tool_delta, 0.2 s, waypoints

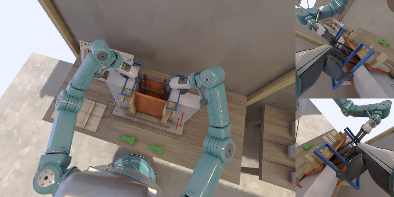R 148 699 306, 4 100 7, -96 2 28, 45, tips 14 15 124, 20 74 125, 4 75 125. L -63 700 373, 4 98 17, -96 -1 29, 45, tips 15 -17 124, 21 -76 126, 4 -77 125. Base. Camera 1203, 2 93 36, 100 -2 0

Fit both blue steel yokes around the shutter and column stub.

R502500510499499500485t503538488i500473492m500487496 L503500509500500500485t503462488i499525494m500513497 B500500500
